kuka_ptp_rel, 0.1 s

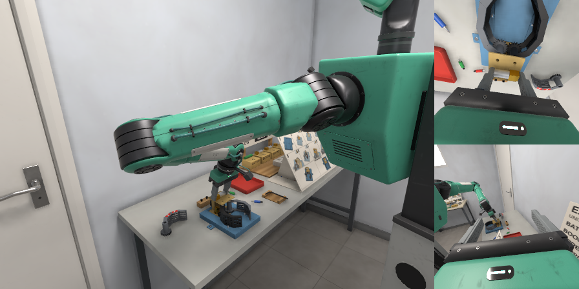R joints 51 45 -34 98 -44 66 -61, 582 -147 435, -7 100 -7, 100 7 5, 110. L joints 48 80 -81 137 -138 72 -94, 389 362 97, 29 10 -95, -33 94 0, 53. Torso joints 705. Base. Camera -344 689 546, 87 -39 -30, -42 -91 -5

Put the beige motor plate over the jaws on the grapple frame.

L: PTP_REL {A1 -0.08, A2 -0.41, A3 -0.07, A4 -0.53, A5 0.41, A6 0.07, A7 -0.27}
L: GRIP(44.7)
